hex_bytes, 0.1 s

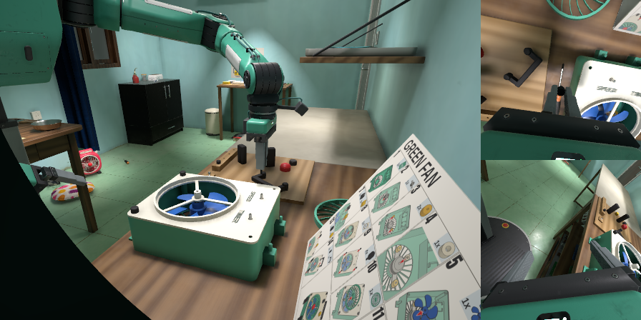R -397 290 511, 28 57 77, 78 -61 17, 110. L 52 263 638, 0 100 0, -34 0 -94, 14. Base. Camera 1153, 0 37 93, 100 1 0

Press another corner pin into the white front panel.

8008008008008008000008BA8C47E8800800800FF8800800800
